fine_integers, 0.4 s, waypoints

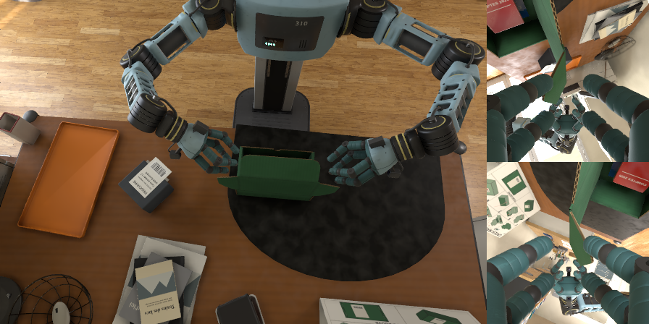R 558 -132 271, 24 82 -52, -92 1 -40, 24, tips 19 -20 131, 19 20 131, -19 20 131, -19 -20 131. L 561 134 271, 22 -82 -53, 92 -1 40, 24, tips 19 20 131, 19 -20 131, -19 -20 131, -19 21 131. Base. Camera 817 -61 980, -34 -5 -94, -9 100 -2
55777,-13226,27070,-16723,13628,4705,2441,1887,-2016,13087,1857,2045,13142,-1857,1995,13100,-1857,-2021,13091,56072,13357,27143,16950,13497,-4769,2379,1867,2004,13117,1857,-1994,13084,-1857,-1974,13079,-1857,2068,13085,0,0,0

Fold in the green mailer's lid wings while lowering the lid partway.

57742,-16868,23046,-18372,18114,5720,2470,1889,-2074,13174,1857,2120,13140,-1857,1945,13092,-1857,-2092,13044,58041,16962,23120,18631,17964,-5812,2371,1868,2002,13120,1857,-2062,13072,-1857,-1980,13074,-1857,2036,13078,6,2,0
